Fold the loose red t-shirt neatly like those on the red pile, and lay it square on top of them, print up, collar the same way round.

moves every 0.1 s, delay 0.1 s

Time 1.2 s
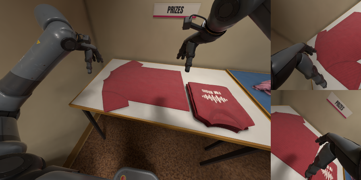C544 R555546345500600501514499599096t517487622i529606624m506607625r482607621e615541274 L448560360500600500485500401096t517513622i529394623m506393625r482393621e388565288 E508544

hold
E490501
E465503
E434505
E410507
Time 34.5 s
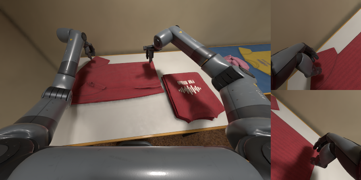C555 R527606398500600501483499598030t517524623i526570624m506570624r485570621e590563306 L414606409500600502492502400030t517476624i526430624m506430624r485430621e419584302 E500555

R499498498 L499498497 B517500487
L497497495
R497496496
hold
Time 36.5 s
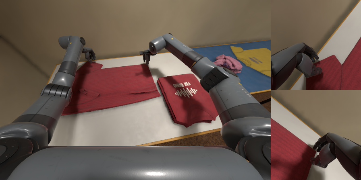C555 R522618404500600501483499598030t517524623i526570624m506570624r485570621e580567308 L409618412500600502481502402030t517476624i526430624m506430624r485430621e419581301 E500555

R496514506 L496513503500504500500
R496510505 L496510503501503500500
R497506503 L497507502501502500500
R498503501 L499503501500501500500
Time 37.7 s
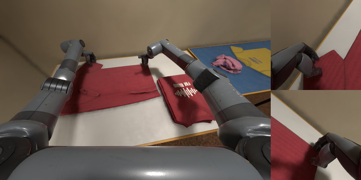C555 R520626408500600502482498598030t517524623i526570624m506570624r485570621e575569309 L406626414500600502475502403030t517476624i526430624m506430624r485430621e421576305 E500555

R500505500 L500506500
R500505500 L500505500
R500505500 L500505500
R500505500 L500505500
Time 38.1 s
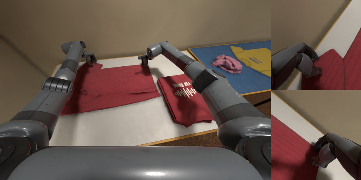C555 R520628408500600502482498598030t517524623i526570624m506570624r485570621e574570309 L406628414500600502475502403030t517476624i526430624m506430624r485430621e422576305 E500555

R500500500 L500500500
hold
hold
hold
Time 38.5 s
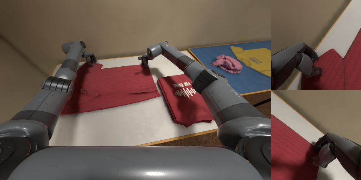C555 R520628408500600502482498598029t517524623i526570624m506570624r485570621e574570309 L406628414500600502475502403030t517476624i526430624m506430624r485430621e422576305 E500555

L500500499
Rt500499501
hold
R499501500 L500501500
R499502500 L500502500t499501499
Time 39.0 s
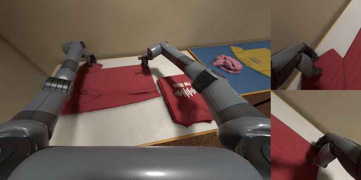C555 R520628408500600502482498598030t517524624i526570624m506570624r485570621e574570309 L406628414500600502475502403030t517476624i526430624m506430624r485430621e421576305 E500555

R500503500 L500503500
R500504500
L500503500
L500504500t500498500i500501500r500505500
Rt500499499 Lt501494500i500503500m500502500
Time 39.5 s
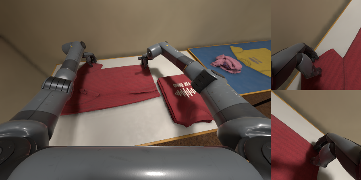C555 R520628408499600502482498598030t517524624i526570624m506570624r485570621e573571310 L406628414500600502475502403030t517477623i526430624m506430624r485430621e422576306 E500555

R500505500 L500505500t501491498i500505499
Lt501492499m500502500r500502500
R500504501t501499500 Lt500496500m500502500r500502500
Rt501502500i500499500r500495500 Lt500501501i500500501m500501500r500502500
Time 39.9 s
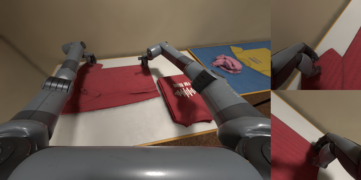C555 R520629408499600502482498598030t516524623i526570624m506570624r485570621e573571310 L406629414500600503475503403019t518469622i525434623m506432624r486435621e422576306 E500555

Rt501506500i500497500m500499500 Lr500502500
Rt501509499i500496499m500498499 Lt500503501r500502500
Rr500498500 Lm500501501r500502500
Rt500503500i500498500m500498500r500498500
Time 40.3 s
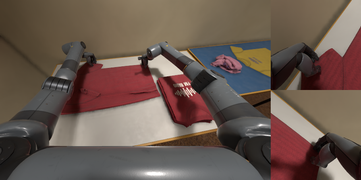C555 R520629408499600502482498598024t517528623i525567624m506569624r486566621e573571310 L406628415500600503475503403019t517470623i525435624m506433624r486437621e422576306 E500555

Rt500499501i500500501r500498500 Lr500501500
Rt500498501r500498500 Lm500501500r500501500
Rm500499500r500498500 Lr500501500
Ri500499500m500498500r500498500
R501504500t501507498i500495498m500496499r500498500 L499505499t500492498i500505499m500503499r500501500
R501504499499500499500t502519494i499488497m500493499 L499505498t502481494i499511497m500506498
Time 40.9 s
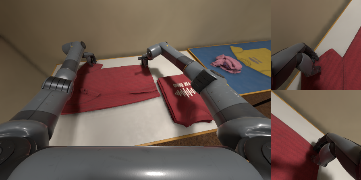C555 R520629408499600502482498598019t517531623i525566624m506566624r486562621e573571310 L406628414500600503475503403019t517471623i525435624m506435624r486439621e422576306 E500555

R501505498t503528488i499484494m500491497r500499500 L499505498t503471488i499517494m500509497
R500504499499500500500t503523490i499487495m500492497r500498500 L499505498t503476489i499514495m500508497r500501500
R501504498i499488496m500493498r500497500 L499504498r500502500
Rt502518492 L498504497t503481492i499512496m500505499r500502500
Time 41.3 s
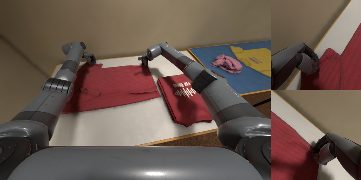C555 R520629408500600501482499598000t518543619i525558622m506561622r486560621e573571309 L406629414500600503475503403000t518457619i525442622m506442622r486441621e421577305 E500555

R501504498i499487495m500493498r500498500 Lt503481491i499513495m500506499r500502500
R501505498t503520491i499486495m500492498r500498500 L498505498t503480491i499514495r500502500
R501505498i499485494m500491497r500498500 L498505497t503480490i499516494m500507497r500503500
R501506497r500498500
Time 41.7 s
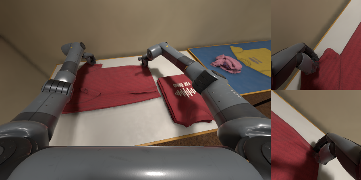C555 R520629407500600502482498598000t518543620i525559623m506560623r487557621e574571309 L406629413501600503475503403000t518456620i525441623m506442623r487443621e420579304 E500555

R501506497t503521490i499484494m500490497r500498500 L499506498t503479490
R501506497 L499506497m500507498r500501500
Ri499483494 Li499517494
Rt503522489m500490496r500499500 Lm500508497r500501500
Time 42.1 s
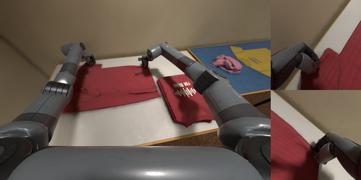C555 R520629406499600502482498598000t518543620i525559624m506559624r487555621e575571309 L405629412500600503474503403000t518456620i525441624m506443623r487445621e419580303 E500555

Ri499483493 Lt503478489i499518493m500508497r500501500
Rt503523489i499483493m500490496r500498500 Lm500508497r500502500
hold
Lt504477489m500508497
Ri499482493m500489496 Li499518493
Rt503524488 Lt504477488m500509496
L499506500t504476488r500501500
Ri498481492r500499500 L498506500i498519492e496497500
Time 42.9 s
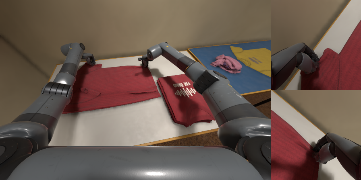C555 R520629406499600502482498598000t518543621i524558624m506558624r487553621e575571309 L405629412501600503474503403000t517457621i524442624m506443624r487447621e419580303 E500555

Rm500489495 L498505500e489496497
Lm500509496e486495496
Le485493497
L499504501e486491497
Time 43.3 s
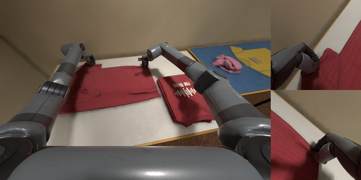C555 R520629406499600502482498598000t518542621i524558625m506558624r487552621e575571309 L405629412501600502474503403000t517457621i524442624m506444624r487448621e416579302 E500555

Le487489498
L499503501e488488498
L499503501500500500500r500501500e489487499
Le490486500
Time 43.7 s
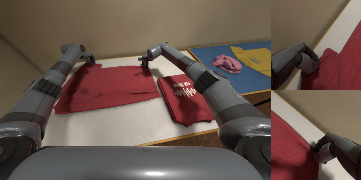C555 R520629406499600502482498598000t518542621i524558624m506558624r487552621e575571309 L405629412501600502474502403000t517457621i524442624m506444624r487448621e410574301 E500555

Rt503525487 L500502501e492485501
Le493484501
L500502502e496482503
Lt504475487e498484503
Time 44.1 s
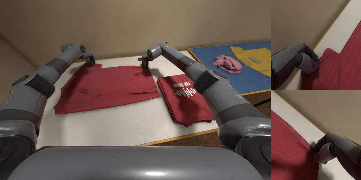C555 R520629406499600502482498598000t518542621i524558624m506558624r487552621e575571309 L405630412501600502474502403000t517457621i524442624m506444624r487449621e406567301 E500555

hold
hold
hold
hold
L500501501
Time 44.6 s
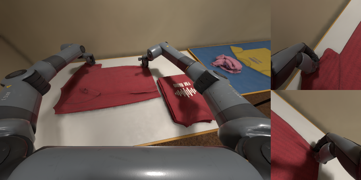C555 R520629406499600502482498598000t518542621i524558624m506558624r487552621e576571309 L405630412501600502475502403000t517457621i524442624m506444624r487449621e405563302 E500555

R501505499 L500498501500500501500
R501504499 L500494500
R501501498500501500500 L501487499501499500500
R502498497501501500500 L501481497502498500500
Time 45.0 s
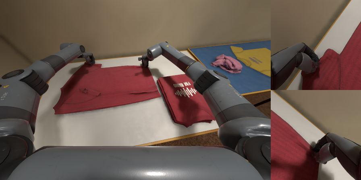C555 R520628405499600502482498598000t518542621i524558624m506558624r487552621e576571308 L405627411500600502475502403000t517457621i524442624m506444624r487449621e403562300 E500555

R502494496502500500500 L501476495503498500500
R501491495503500500500 L502473493503498499500e481485487
R501489495503500500500 L502473491503497499500
R501490495503500501500 L502473489504496499500
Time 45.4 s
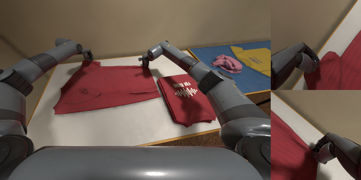C555 R521626404500600505482495598000t518542621i524557624m506558625r487552621e579570307 L406618409501600506478506403000t517457621i524442624m506444624r487449621e397558296 E500555

R502491494504500501500 L503475486504496499500
R501491493504499501500 L503475484504496499500
R501491491503499502500 L503477481505495500500m500510496
R502492490503499502500 L503478478505495500500
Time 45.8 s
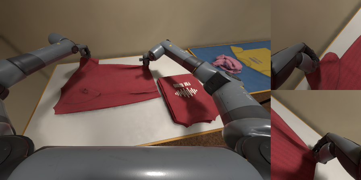C555 R521621401497599511482489598000t518542621i524557624m506558625r487552621e586570305 L408606401501599513485513402000t517457621i524442624m506444624r487449621e386551284 E500555

R503493490503498503500 L504480475505495499500
R503493490504498503500 L504481474506494499500i498519492
R502495489504498502500 L504485473506494499500
R502496489504498502500 L504488473506494499500
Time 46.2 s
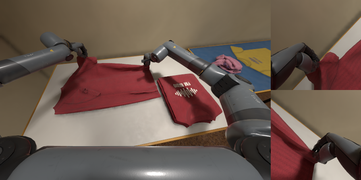C555 R522618396493598517480482596000t518542621i524557624m506558625r487552621e593570301 L410598390501598522494522403000t517457621i524443625m506444624r487449621e379546271 E500555

R502497489504498503500 L504490473506493500500
R502496489504498503500 L504491473506493500500t504474487
R503497489504498502500 L505492473506493500500
R502498490505498502500 L505493474506494500500
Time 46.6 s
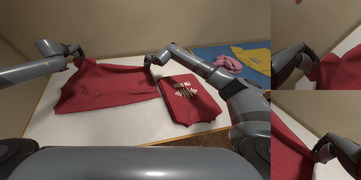C555 R523617392489597523478475594000t518542621i524557624m506558625r487552621e599570297 L412593378498595530504531405000t516457621i524443625m506444625r487449621e375541260 E500555

R502499490504498502500 L504496476505495500500i498520491r500501500
R502499491503498502500 L504498480504495500500m500511495
R501500494502498501500 L503499485503496500500
R501500497502499501500 L502499491502498500500
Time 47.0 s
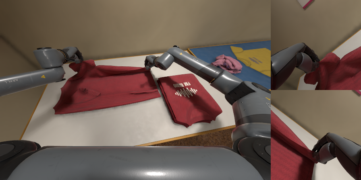C555 R523616388486595528475470592000t518542621i524557624m506558625r487552621e602571293 L413592369495593536510537408000t516457621i524443625m506444625r487450621e374536253 E500555

L501500496
hold
hold
hold
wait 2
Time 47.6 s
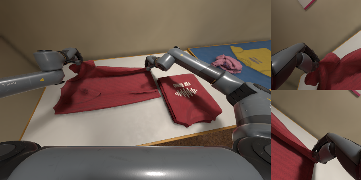C555 R524616388486595528475469592000t518542621i524557624m506558625r487552621e603571292 L414592368495593537511537408000t516457621i524443625m506444625r487450621e374536252 E500555

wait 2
R500500498 L500500497
R500500497501500501500 L501501494
R501500496502499501500 L502502490
R501500494502498501500 L502503486
R502500493503498502500 L502504482500499499500
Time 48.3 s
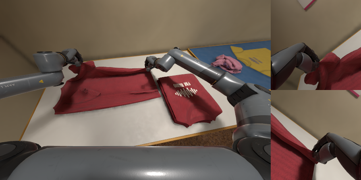C555 R524616387484594530475467591000t518542621i524557624m506558625r487552621e604571291 L414593365495593537511537408000t516457621i524443625m506444625r487450621e375533249 E500555

R502501492503498502500 L504506480
R502502491503498502500 L505508479500500500500
R501502491504498502500 L504509478
R502502491504498502500 L503509478
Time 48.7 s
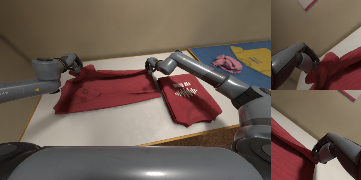C555 R524617383481592534473462588000t518542621i524557624m506558625r487552621e608572287 L416596356495593537512537408000t516457621i524443625m506444625r487450621e376527245 E500555

R501502491503498502500 L504510479
R502502491503498502500 L504511479
R502503492503498503500 L503512480501500499500
R501503492502498503500 L504513481
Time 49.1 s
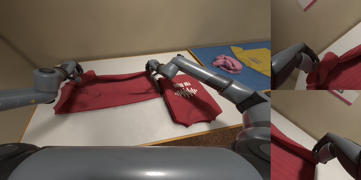C555 R525618380477590537472457586000t518542621i524557624m506558625r487552621e610573284 L417600348495593537512537408000t516457621i524443625m506444625r487450621e377523242 E500555

R502504491502498502500 L504515481
R502505492502498502500 L503516481501500500500
R502506492502498502500 L503517481
R502506492502498502500 L504518482501501501500
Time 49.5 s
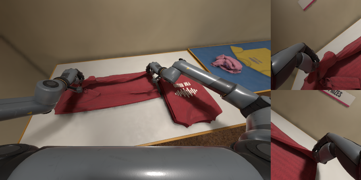C555 R525620376472587540471453583000t518542621i524557624m506558625r487552621e613575279 L419607338496592539512539409000t516457621i524443625m506444625r487450621e378521240 E500555

R502506493502498502500 L503519484
R501506494 L503520485502500500500
R501506494502500501500 L503520485
R501507495e499515489 L502518486501500500500
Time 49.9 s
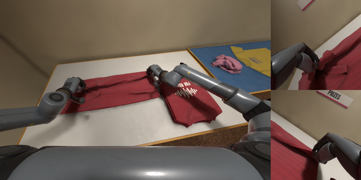C555 R526622374470586541470450581000t518542621i524557624m506558625r487552621e613576276 L420614332495591540512541409000t516457621i524443625m506444625r487450621e377524241 E500555

R501507496502500501500 L502517487501500500500
R501506496 L502516490502500500500
R500505497501500500500e498509494 L502514493
R500503498e498508495 L501510495
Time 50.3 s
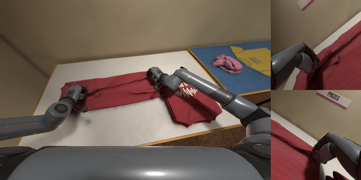C555 R526625371469584544471448580000t518542621i524557624m506558625r487552621e613582271 L421622326495590543512543411000t516457621i524443625m506444625r487450621e374531243 E500555

R500503499 L500506496
L501503498501500500500
hold
hold
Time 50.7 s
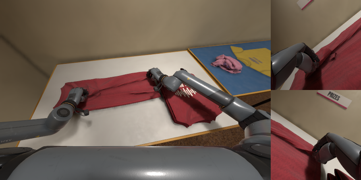C555 R526626371469584544471447580000t518542621i524557624m506558625r487552621e613584271 L422624325495590544512544411000t516457621i524443625m506444625r487450621e374533243 E500555

hold
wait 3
Rt502522490i499484493m500491496r500501500 Lt504478489i499517493m500509496r500498500
Rt500506497i500495497m500499498r499508501 Lt502494497i500505497m500500498r499491501
Rt499488502i501508500m500508500r499511500 Lt501513502i501492500m500490500r499484501
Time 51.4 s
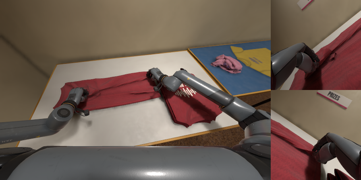C555 R526626371469584544471448580000t518542621i524557624m506558625r487553621e613583271 L422624325495590544512544411000t516457621i524443625m506444625r487449621e374533243 E500555

Rt499481502i501512500m500511500r499514500 Lt500520502i501487500m500487500r498482501
Rt499479503i501514501m500511501r499511500 Lt500522502i501486500m500487500r499489499
Rt499489501i501507500m500506500r499508500 Lt500512501i501493500m500494500r499495499
Ri500502500m500502500 Lt500503500
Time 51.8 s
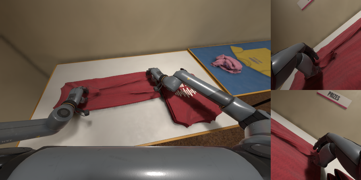C555 R526626371469584544471447580030t517525623i526571624m506570625r485569621e613583271 L422624325495590544512544411031t517477623i526429624m506429624r485431621e374533243 E500555

Lr500499500
Lt500499500i500501500
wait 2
Rt500498501
R500500499 L500500499499500500500
R501500498498501498500t500497501 L500499498497500500500
R501500497495502497500t500497500 L500499498495500500500
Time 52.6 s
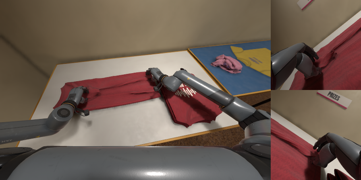C555 R526626371469584544471448580030t517524624i526570624m506571625r485571621e613583271 L422625325495590543512543411030t517477623i526430624m506429624r485430621e374533243 E500555

R500499496493502496500 L501499497494500500500
R499499496493502496500 L501499497493500499500
R500498497493503496500 L500499497493500499500
R500498496493503496500t500499500 L501498496494500500500
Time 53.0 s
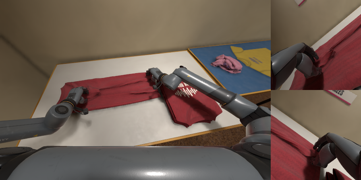C555 R527626369476590536471458586032t517522624i526570624m506571625r485571621e613580274 L422624323496594534512534407030t517477623i526430624m506429624r485430621e375528242 E500555

R500498496494502496500t500501500 L500498497495500500500
R500499497496501497500 L501499498496500499500
hold
Rt500501500
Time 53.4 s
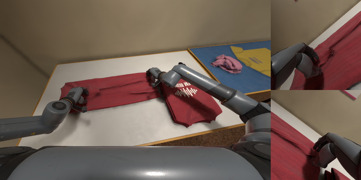C555 R527625368481594530471466589032t517523624i526570624m506571625r485571621e613578276 L422624322497596527512527405030t517477623i526430624m506429624r485430621e376526241 E500555

hold
hold
R500498500 L498496501501500501500e503491503
R500495500499500499500 L498491502e508481507
R500491500 L499487503502500500500e515469513
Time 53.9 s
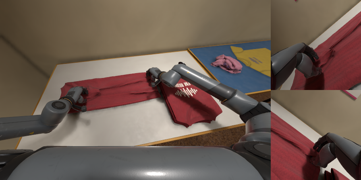C555 R527624368482594529471466590031t517523624i526570624m506571625r485571621e613578276 L422622322496596528512528405030t517477623i526430624m506429624r485430621e378522243 E500555

R500488499498500498500 L501481506503501500500e523460518
R500485498498500497500 L501479509502502500500e525462514
R499483498497500497500 L500479513501503500500e520472503
R497481497497500497500 L496479518e510486493
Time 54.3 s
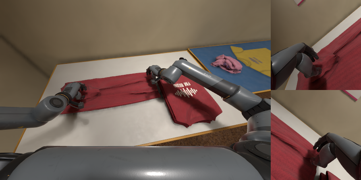C555 R527619367485595527470470590031t517523624i526570624m506571625r485571621e613575278 L421615325496595530510531405030t517477623i526430624m506429624r485430621e385509248 E500555

R496480496497500497500 L494480522500502500500e503494491
R495481495497499497500 L493482526499503500500e501497496
R494481495497499497500 L492484529499503500500e500499501
R492482495497498497500 L492484532499502500500e499501505
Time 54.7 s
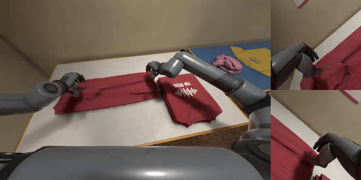C555 R525610365489597522468476592031t517523624i526570624m506571625r485571621e612570282 L418606337497596529506530405030t517477623i526430624m506429624r485430621e388505246 E500555

R490482494497498497500 L492485533499503500500e499503507
R489482493497498497500 L491487532499504500500e499504509
R489482492497497498500 L490487531499504500500
R489483492498496498500 L490487530498505500500
